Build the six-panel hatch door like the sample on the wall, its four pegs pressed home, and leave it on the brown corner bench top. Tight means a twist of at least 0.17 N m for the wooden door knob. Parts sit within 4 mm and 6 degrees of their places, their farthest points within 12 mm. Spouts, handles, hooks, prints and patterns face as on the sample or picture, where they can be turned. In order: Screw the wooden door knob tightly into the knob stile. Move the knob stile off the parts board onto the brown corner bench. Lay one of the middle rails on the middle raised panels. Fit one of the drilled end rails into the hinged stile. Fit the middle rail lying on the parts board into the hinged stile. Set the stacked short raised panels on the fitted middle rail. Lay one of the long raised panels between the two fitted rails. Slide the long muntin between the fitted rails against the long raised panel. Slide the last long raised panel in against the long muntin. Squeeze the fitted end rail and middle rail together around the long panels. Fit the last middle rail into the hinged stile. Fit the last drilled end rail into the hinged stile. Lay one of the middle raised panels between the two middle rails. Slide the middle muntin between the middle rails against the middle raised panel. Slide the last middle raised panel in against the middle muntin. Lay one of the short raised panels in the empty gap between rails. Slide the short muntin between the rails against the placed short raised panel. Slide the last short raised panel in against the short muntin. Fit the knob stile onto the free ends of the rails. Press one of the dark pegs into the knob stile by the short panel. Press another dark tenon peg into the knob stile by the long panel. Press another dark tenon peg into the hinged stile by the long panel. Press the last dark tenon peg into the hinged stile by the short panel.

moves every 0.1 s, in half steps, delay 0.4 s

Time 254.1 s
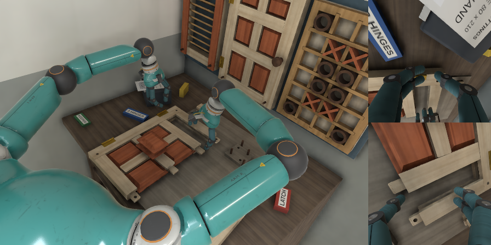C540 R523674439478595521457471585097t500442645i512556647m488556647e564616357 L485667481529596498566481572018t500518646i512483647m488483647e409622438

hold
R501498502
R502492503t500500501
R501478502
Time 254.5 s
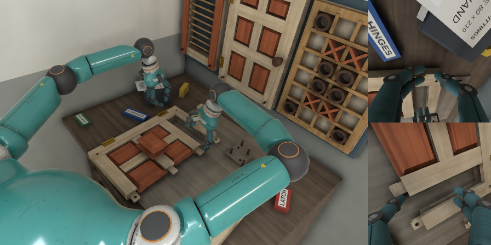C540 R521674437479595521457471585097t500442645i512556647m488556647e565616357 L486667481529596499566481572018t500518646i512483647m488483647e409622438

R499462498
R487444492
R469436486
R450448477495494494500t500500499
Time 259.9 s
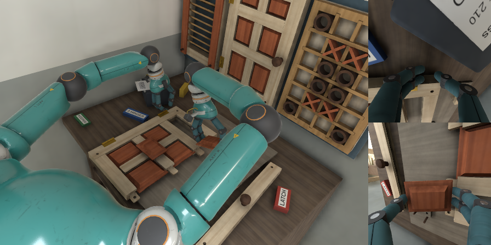C540 R533663419530590469436543564084t500448646i512549647m488549647e548601370 L490675483530596499566481573018t500518646i512483647m488482647e417627436

R498512501e500504503 Lm500500501
hold
hold
hold
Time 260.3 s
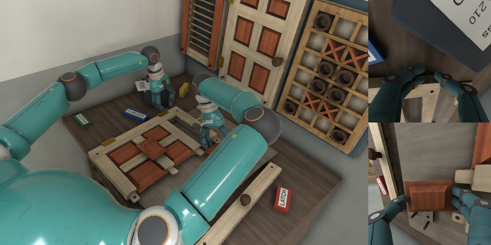C540 R539672420532589468436545563084t500448646i512549647m488549647e549603371 L490675483529596499566481573018t500518646i512483647m488483646e417627436

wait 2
R501500502
R505502504
R506504505
R506504505
hold
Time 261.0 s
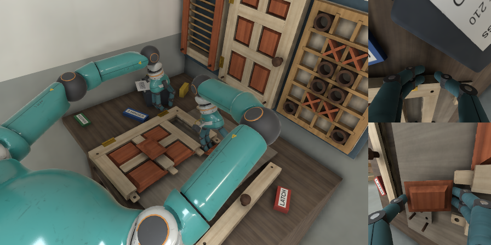C540 R539673420532589468436545563084t500448646i512549647m488549647e549603371 L490675483530596499565481573018t500518646i512483647m488483647e417627436

R501500502
R498500504501500502500
R496502505504500505500
R494502505506500505500
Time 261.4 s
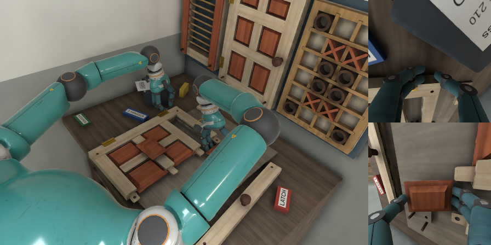C540 R540674421532589468436545563084t500448646i512549647m488549647e549604371 L490675483530596499565481573018t500518646i512483647m488483647e417627436

R494502505506500505500
R493502508504500505500t500514500i500490500m500490500
R493502508504500505500
R493502508505500504500
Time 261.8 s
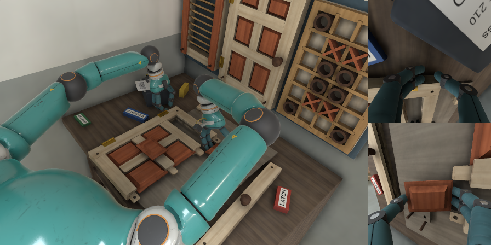C540 R540674422530591470436542564084t500448646i512549647m488549647e549604371 L490675483530596499565481573018t500518646i512483647m488483647e417627436

R493502508504500505500
R495500506502500503500t500513500i500491500m500491500
R495500506502500503500
R495500504504500502500
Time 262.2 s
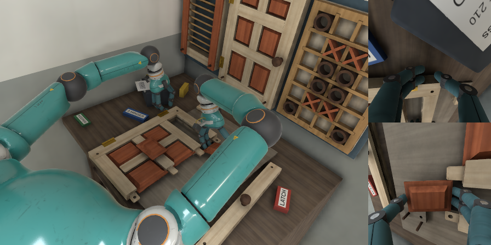C540 R538675423526593473434537565084t500448646i512549647m488549647e550605371 L490675483530596499565481573018t500518646i512483647m488483647e417627436

R497502502
R498500501501500502500
hold
hold
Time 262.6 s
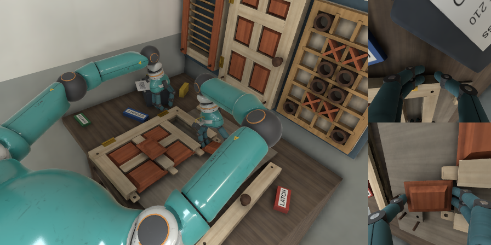C540 R537675425524594476433534566084t500447646i512549647m488549647e550605371 L490675483530596499565481573018t500518646i512483647m488483647e417627436

hold
R497500502
R494500505502500499500
R495502504508498504500
R497506502515498514500
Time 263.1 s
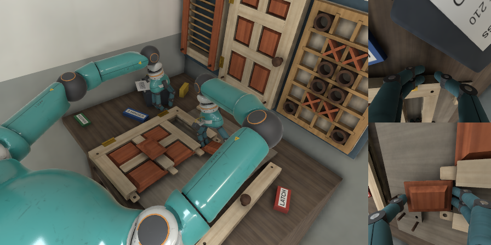C540 R536675425523594477433533566084t500447646i512549647m488549647e550605370 L490675483530596499565481573018t500518646i512483647m488483647e417627436

R498508501518500517500
R498506501512502513500
R497506502511500512500
R497506502512500513500
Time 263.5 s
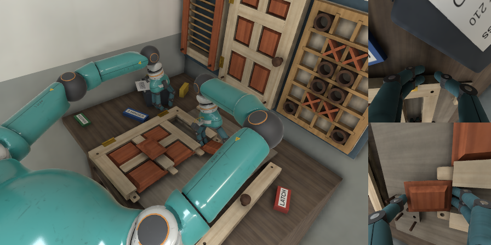C540 R535675426521596481432529567084t500447646i512549647m488549647e551605370 L490675483530596499565481573018t500518646i512483647m488483647e417627436

R500504503510500510500
R496502505e501494494
R493502508502500503500
R492502506502500503500
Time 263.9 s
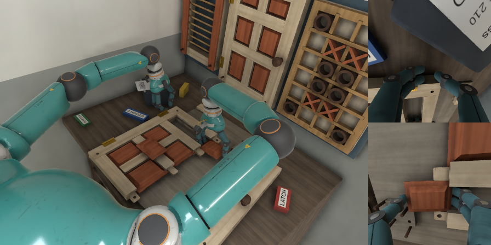C540 R535677427511599491430514570084t500447646i512549647m488549647e556606364 L490675483530596499565481573018t500518646i512483647m488483647e417627436

R495504506506500505500
R495506506508500507500
R495506504508500507500
R497504502504500505500
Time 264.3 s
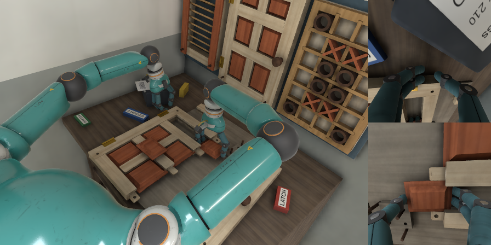C540 R534678428506600495429508570084t500447646i512549647m488549647e557606362 L490675483530596499565481573018t500518646i512483647m488483647e417626436

hold
hold
R487502512
R474502525
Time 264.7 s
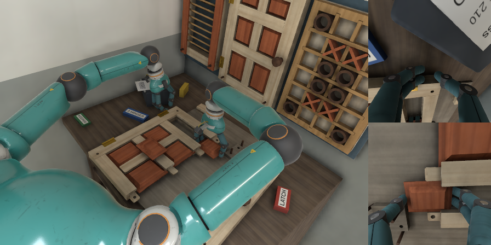C540 R532678429502600500429501570084t500447646i512549647m488549647e559607360 L490675483530596499565481573018t500518646i512483647m488483647e417627436

R466502535
R463502540
R458502541
R458502541
